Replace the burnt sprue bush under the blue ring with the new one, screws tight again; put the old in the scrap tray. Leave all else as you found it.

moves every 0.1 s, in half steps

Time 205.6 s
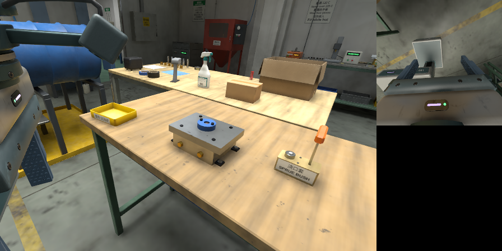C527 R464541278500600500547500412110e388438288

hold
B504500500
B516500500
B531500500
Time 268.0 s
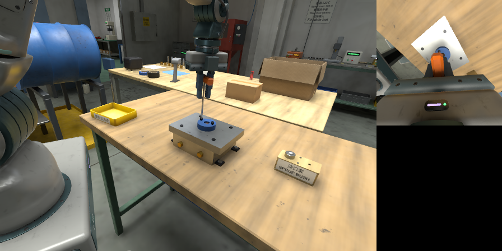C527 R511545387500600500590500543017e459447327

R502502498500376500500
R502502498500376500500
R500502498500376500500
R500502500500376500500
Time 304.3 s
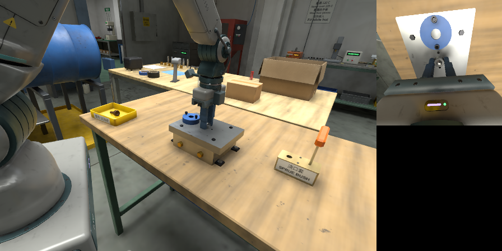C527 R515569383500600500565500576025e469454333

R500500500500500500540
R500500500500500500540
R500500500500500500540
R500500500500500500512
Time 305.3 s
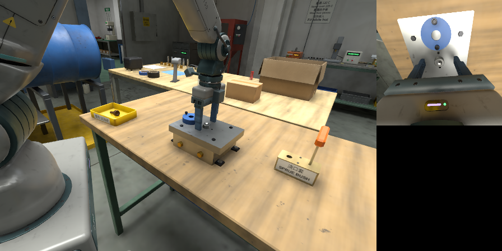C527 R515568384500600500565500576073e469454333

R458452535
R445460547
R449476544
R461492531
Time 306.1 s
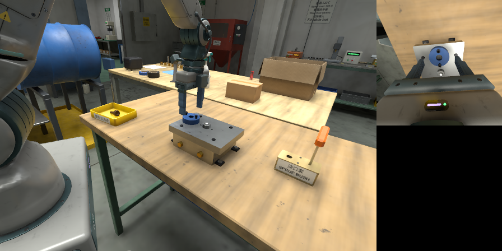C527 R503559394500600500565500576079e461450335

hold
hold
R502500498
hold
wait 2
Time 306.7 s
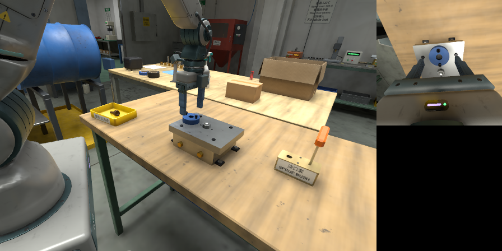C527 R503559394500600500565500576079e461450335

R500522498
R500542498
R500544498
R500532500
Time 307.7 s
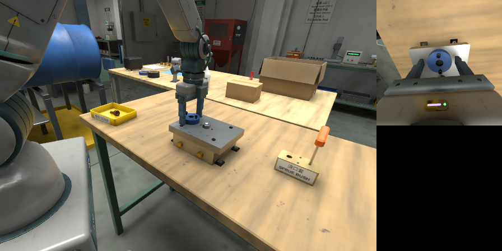C527 R503568393500600500565500576079e465453337

hold
hold
R500500500500500500460
R500500500500500500490
R500500500500500500490
R500500500500500500490
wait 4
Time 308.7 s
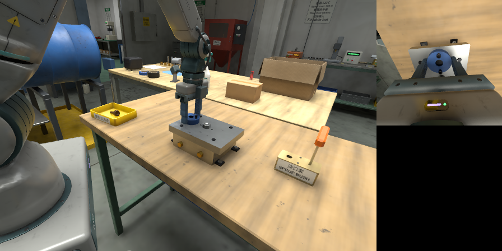C527 R503568393500600500565500576059e465453337

R502484500
R506468495
R524464479
R546472462
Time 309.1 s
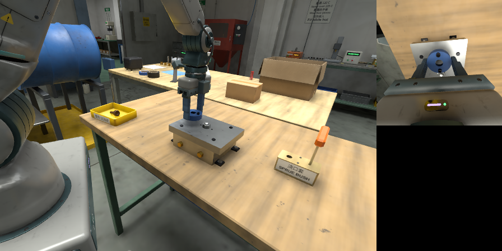C527 R504563392500600500564500576059e463451335

R559488453
R555500453
R535508470
R515508488
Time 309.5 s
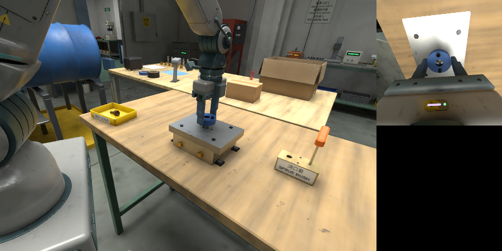C527 R515563383500600500565500576059e467452331

hold
hold
hold
R500502500
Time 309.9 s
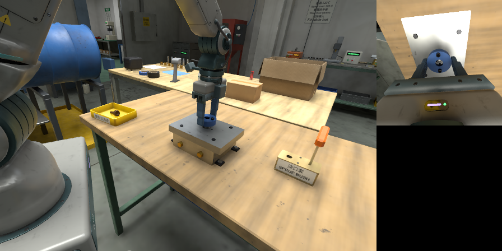C527 R515564383500600500565500576059e467452331

R500506500
R500508500
R500506498
hold
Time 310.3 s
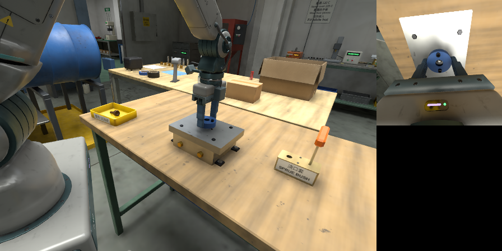C527 R515566383500600500565500576059e468453332

R500500500
hold
R500498500
hold
R500502498
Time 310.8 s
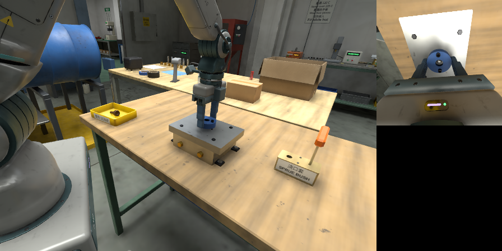C527 R515566383500600500565500576059e468453332

R500506500500502500500
R500506500
R498504502
R500504500
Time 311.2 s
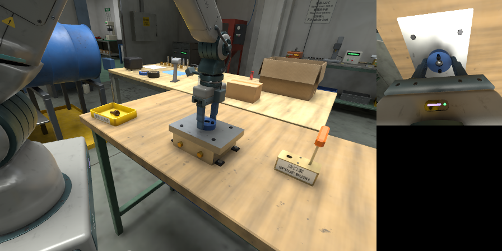C527 R515567383500600500565500576059e469454332

R500508500
hold
hold
R500500498
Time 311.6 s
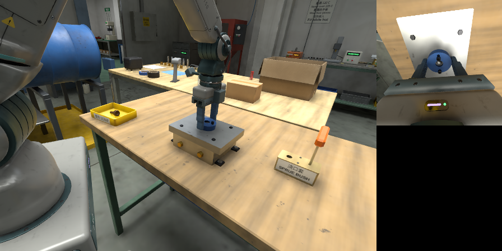C527 R515567383500600500565500576059e469454332

R500496498
R500490498
R500486500
R500488500
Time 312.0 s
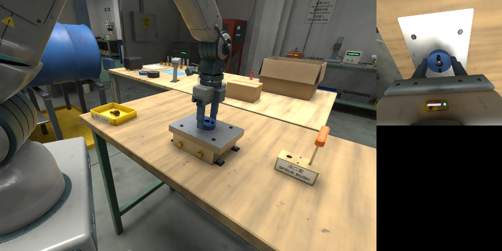C527 R515567383500600500565500576059e468453332

hold
hold
R500496500
R500506500
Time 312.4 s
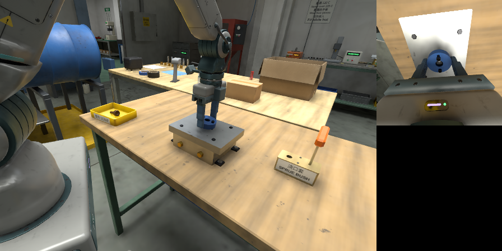C527 R515566383500600500565500576059e468453332

R500512500
R500510500
R500506500
R500508500
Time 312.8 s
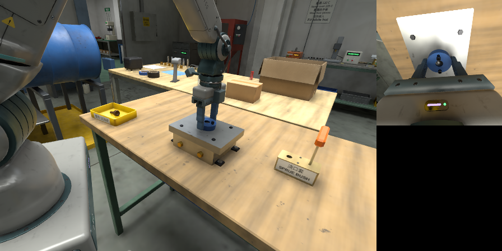C527 R515567383500600500565500576059e469454333

R500510500
R500510498
R500510498
hold
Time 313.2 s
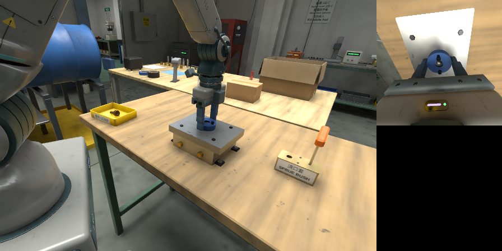C527 R515568383501600500565500576060e469454333

hold
hold
R500502498
R500500498500500500515
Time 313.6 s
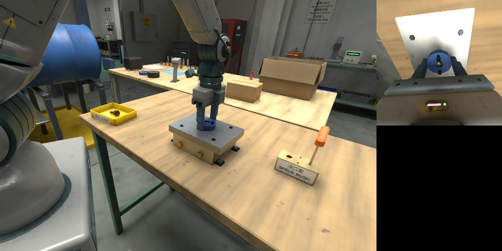C527 R515568383500600500565500576059e469454333

hold
hold
hold
R500498500
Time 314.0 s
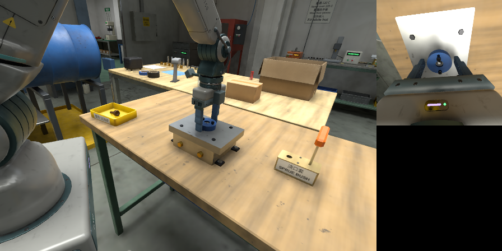C527 R515568383501600500565500576074e469454333

R498490500502500502500
R498478502502500504460
R498468502502498504460
R494464505505498506460
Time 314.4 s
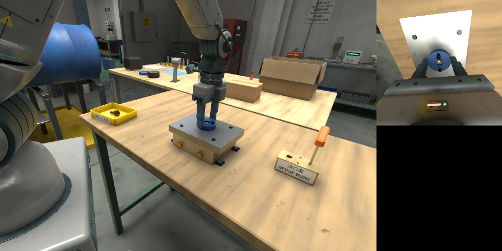C527 R515565383499600501565500576059e468453331

R487472510507500507490
R483482514507500507490
R487492512504500504490
hold
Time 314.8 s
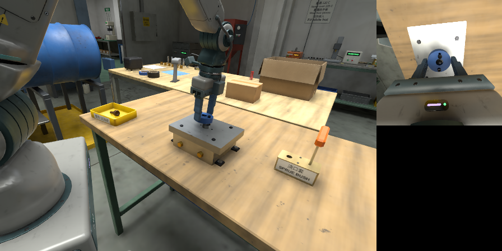C527 R512561386494600505565500576059e467452329

R500498498500500500500
hold
hold
hold
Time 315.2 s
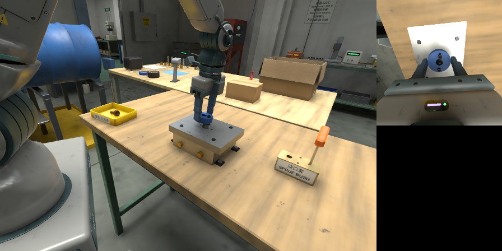C527 R512561385494600505565500576059e467452329

R502496498502496498500
R506496495503490494500
R509498491507486491500
R509498491507484491500
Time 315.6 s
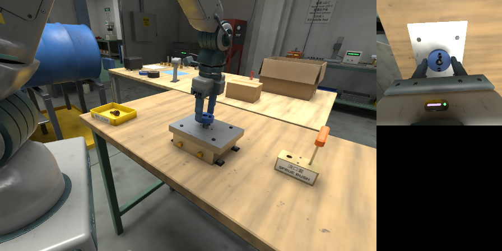C527 R513561385498600508560495580059e466451328

R509500491507486491500
R506500495505488493500
hold
R502498498
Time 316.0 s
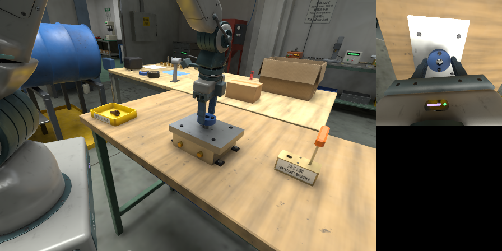C527 R515561383501599511553490584059e465450326

hold
hold
hold
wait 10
R500502500
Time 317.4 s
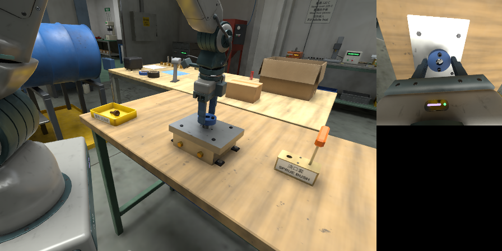C527 R515561383501599511553490584059e465450326

R500506500502500498500
R500508500
R500504500
R500504500
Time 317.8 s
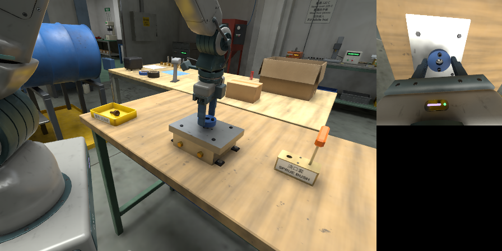C527 R515562383502599512553489584059e466450326

R500504500
R498504498
hold
R500500500
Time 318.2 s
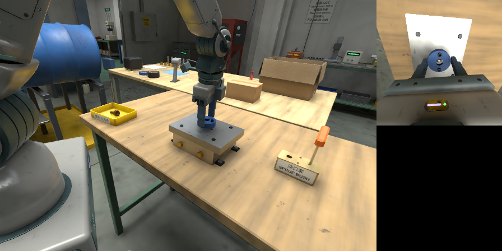C527 R515564383502599512553489584059e466451326

hold
hold
hold
R500500500
R500502500
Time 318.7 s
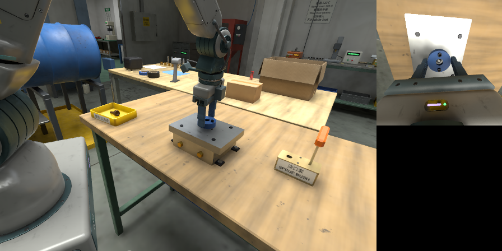C527 R515564384502599512553489584059e466451326

R500502500
R500502498
hold
R500500498
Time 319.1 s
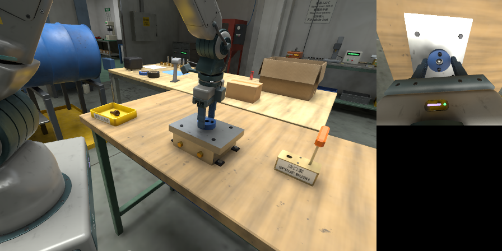C527 R515565383502599512553489584060e467451326

hold
R500500500
hold
hold
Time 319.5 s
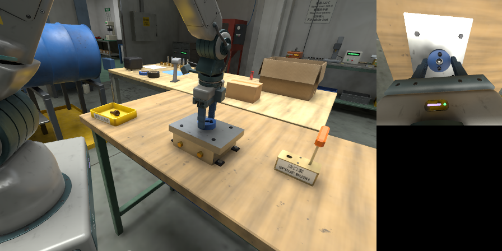C527 R515565383502599512553489584059e467451326

R500498500502500504500
R500500500505500509500
R500502500505500511500
R500504500505500509500
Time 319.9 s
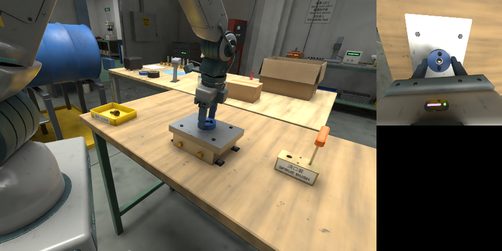C527 R515565383497599514553489584059e469452325

R500504500503500508500
R500506498503502506500
hold
hold
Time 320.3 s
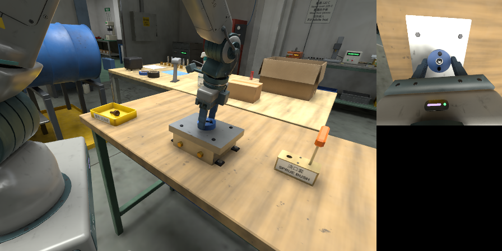C527 R515566383493598516554490583059e471453324

hold
R500500500
R500500500500500500520
hold
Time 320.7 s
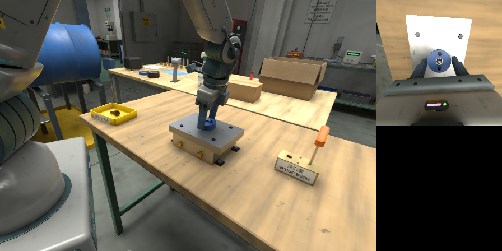C527 R515566383493598516554490583064e471453324

hold
hold
R500498500
R500492500496502496500
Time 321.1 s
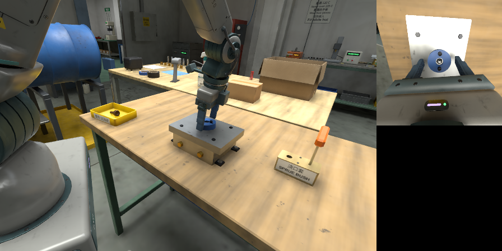C527 R515565383493598516555490583079e471453324

R502482498493504493500
R506476495489508491500
R509474491487510489500
R511482491483512488500
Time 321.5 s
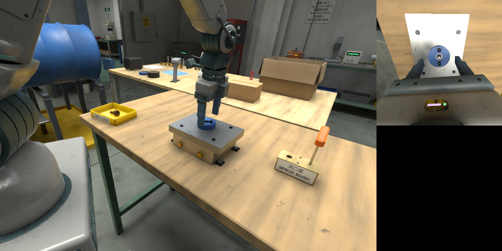C527 R516561382501600508559493581079e466451326

R509490491482512486500
R509496493484510488500
R507498493487508491500
R506498495491506495500
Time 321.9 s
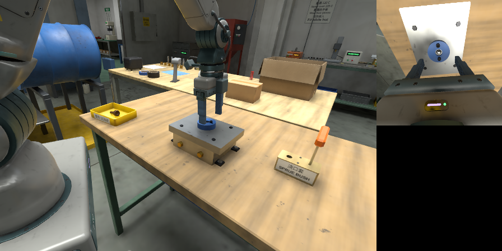C527 R518560381509600497564497577079e463450330

hold
R500500498500500500500
hold
R500500500
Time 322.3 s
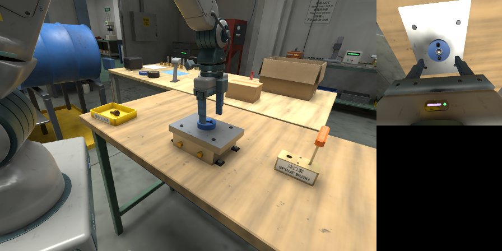C527 R518560380509600497564497576079e463450331

R500500500500500500460
R500500500500500500460
R500500500500500500460
R500500500500500500479
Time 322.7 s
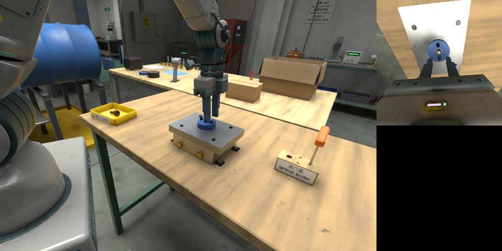C527 R518560380509600497564497576034e463450331

hold
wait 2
R500504500498500502500
R500510500
R500516502498500504500
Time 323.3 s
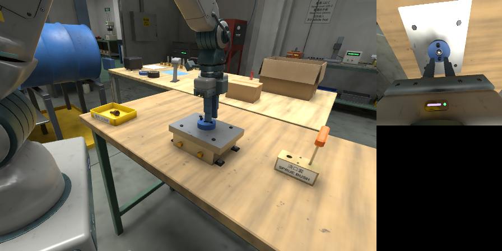C527 R518561380508600496564498576022e464451331

R500516502
R500512500
R500508500
hold
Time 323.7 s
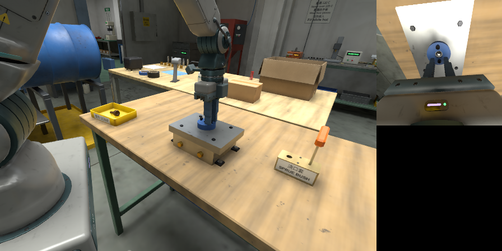C527 R518563381507600496564499576022e466452332

hold
hold
R500500500500500500478
hold
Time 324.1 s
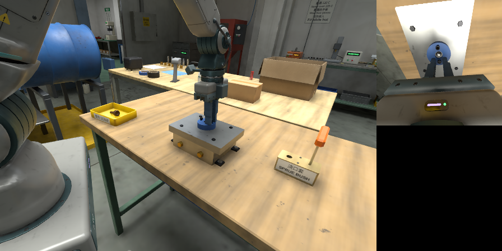C527 R518564381507600496564499576009e466452332

hold
hold
hold
hold
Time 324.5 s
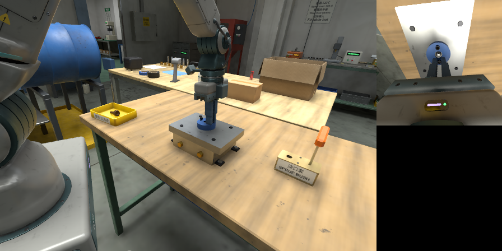C527 R518564381507600495564499576009e466452332

hold
hold
hold
hold
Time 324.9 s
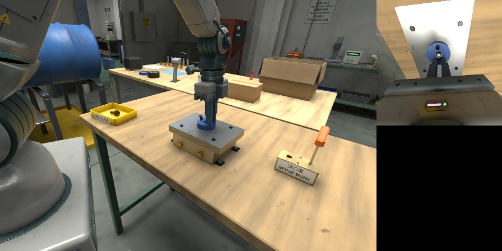C527 R518564381507600495564499576009e466452332

hold
hold
R500498500
R500496500
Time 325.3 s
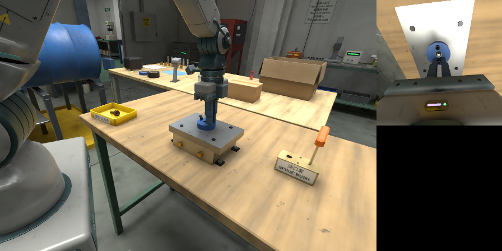C527 R518564381506600495564499576009e466452332

hold
R500494500
R500494500
R500494500
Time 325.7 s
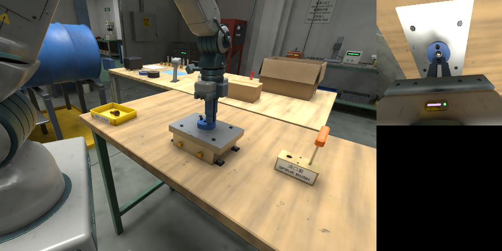C527 R518563381506600495564499576009e466452332

hold
hold
R500498500
hold
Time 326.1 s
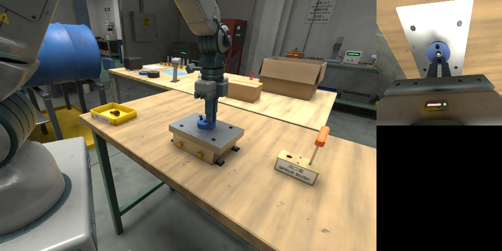C527 R518563381506600495564499576009e466452332

hold
hold
hold
hold
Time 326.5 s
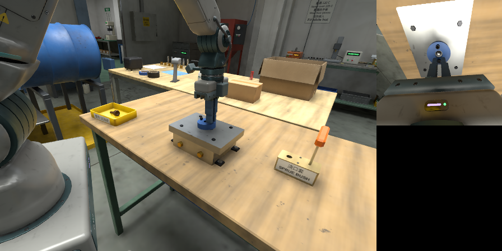C527 R518563381506600495564499577009e465452332

hold
hold
hold
hold
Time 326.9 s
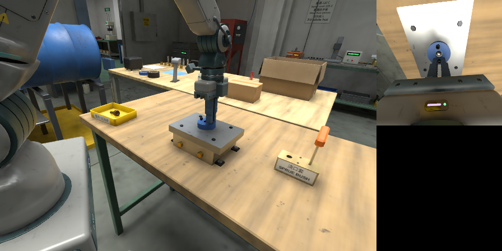C527 R518563381506600495564499577008e466452332

hold
hold
hold
R500500498498500498500
